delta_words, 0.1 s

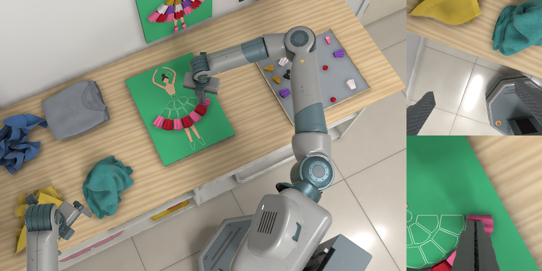R -24 1630 741, 0 100 0, 97 0 -23, 2. L -413 1375 186, 0 100 0, 59 0 81, 128. Base. Camera 2479, -1 94 34, 100 1 0

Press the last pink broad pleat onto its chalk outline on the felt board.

R down 1 tipaway 0 open 4 L right 0 B500500500
